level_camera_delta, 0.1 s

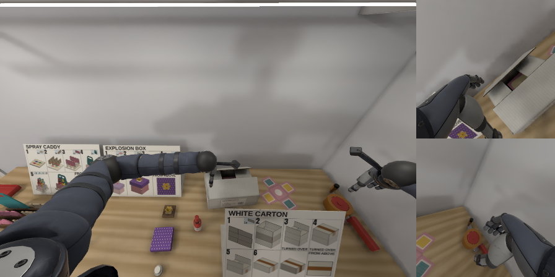R 581 479 307, -1 99 14, 87 -6 48, 59, tips 15 10 124, 21 84 125, 4 83 125, -12 85 122, -27 86 109. L 18 544 412, 1 100 -1, -9 0 -100, 96, tips 15 18 119, 21 -112 121, 4 -112 122, -13 -113 118, -28 -110 98. Base. Camera 1568, 0 63 78, 100 0 0

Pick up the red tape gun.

R532501480502518503501t500500500i500500500m500500500r500500500l500500499 L500500500t500500500i500500500m500500500r500500500l500500500 B500500500
